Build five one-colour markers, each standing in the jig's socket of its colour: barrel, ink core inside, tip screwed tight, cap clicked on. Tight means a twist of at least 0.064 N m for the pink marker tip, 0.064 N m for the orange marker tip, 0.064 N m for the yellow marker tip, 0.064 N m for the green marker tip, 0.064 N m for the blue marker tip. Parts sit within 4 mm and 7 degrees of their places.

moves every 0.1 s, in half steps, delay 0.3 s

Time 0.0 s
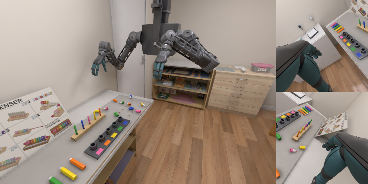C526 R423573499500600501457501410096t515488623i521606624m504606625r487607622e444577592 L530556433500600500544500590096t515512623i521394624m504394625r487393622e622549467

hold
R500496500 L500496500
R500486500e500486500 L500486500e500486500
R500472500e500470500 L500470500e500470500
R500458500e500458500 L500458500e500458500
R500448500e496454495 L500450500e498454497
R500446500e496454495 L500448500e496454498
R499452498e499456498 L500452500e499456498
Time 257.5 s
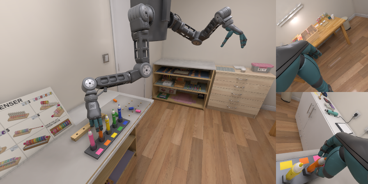C526 R446610380499600500553500415031t515524625i524570625m507569625r490540566e497556453 L663522482499600500419500558096t515512623i521394624m504394625r487393622e644514578

R501500502502404499500
R499500503500416500500
R499500503500430500500
R499500503500456500500
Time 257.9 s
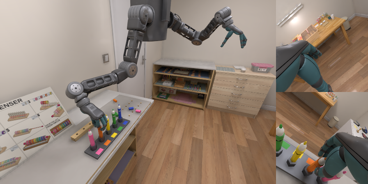C526 R447610380500600500597500475031t515524625i524570625m507569625r490540566e476551449 L663522482499600500419500558096t515512623i521394624m504394625r487393622e644514578

hold
hold
R500500500502500499500
hold
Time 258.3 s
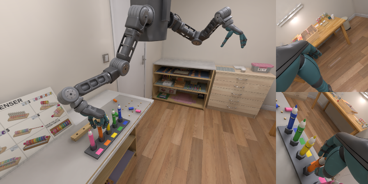C526 R446610380500600500599500517031t515524625i524570625m507569625r490540566e470547445 L663522482500600500419500558096t515512623i521394624m504394625r487393622e644514578

R502500499500500500500
hold
R500500500
hold
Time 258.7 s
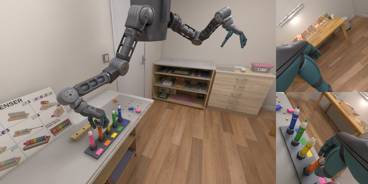C526 R446610381500600500599500517031t515524625i524570625m507569625r490540566e469547445 L663522482500600500419500558096t515512623i521394624m504394625r487393622e644514578

hold
R500500500500502500500t500506499i500496500m500495500
R500500500500504500500
R500500500500506500500t500505500i500496500m500495500
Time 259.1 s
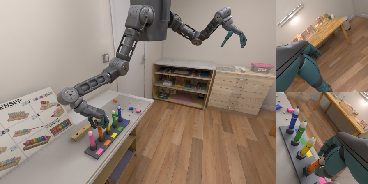C526 R446610381500600500599500517031t515524625i524570625m507569625r490540566e469547445 L663522482500600500419500558096t515512623i521394624m504394625r487393622e644514578

R500500500500506500500t500503500i500496500m500495500
R500500500500506500500t500503500i500496500m500495500
R502500499500510500500t500504500i500496500m500495500
R502502499500524500500t500499500i500496500m499500500
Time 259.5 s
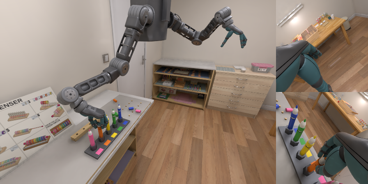C526 R446610380500600500599500513020t515529624i524565625m507563625r490540566e470547445 L663522482500600500419500558096t515512623i521394624m504394625r487393622e644514578

R500502500500544500500i500496500m500501500e534518515
R500502500500572500500t500502499i499500500m500498499
R502500499502598499500t501509498i499499499m500495498r500500499
R500500500502610499500t501514497i499497499m500493498r500500497e596530534
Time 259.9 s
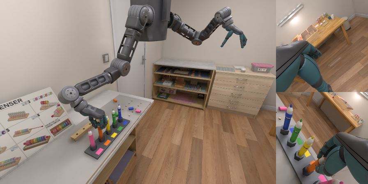C526 R446610380500600500600500496017t515529625i524561625m506561626r490540566e473549447 L663522482500600500419500558096t515512623i521394624m504394625r487393622e644514578

R500500500500612500500t502516496i499494498m499493497
R502500499500612500500r500500497
R500500500500612500500t501514496i499493498m499492497r500500497e623504508
R499500498500606500500
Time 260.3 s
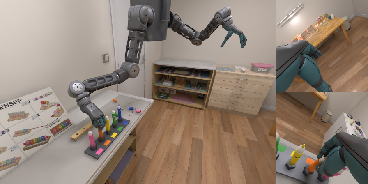C526 R446610380500600500572500430014t515532624i523561625m506560625r490540563e491555454 L663522482500600500419500558096t515512623i521394624m504394625r487393622e644514578

R500500496500598500500r500500497e624476468
R499500498502598499500e623462451
R501500497502606499500i499494498r500501497
R500500500503610501500
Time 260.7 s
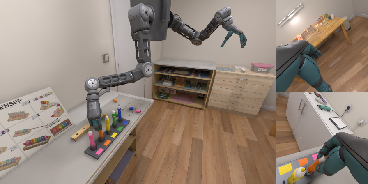C526 R446610380501600500505500400013t515532624i524561625m506560625r490540560e516554453 L663522482500600500419500558096t515512623i521394624m504394625r487393622e644514578

R501500497503612501500e603406400
R501500497503606501500r500501499
R499500498503598501500e545364357
R497500499504584503500
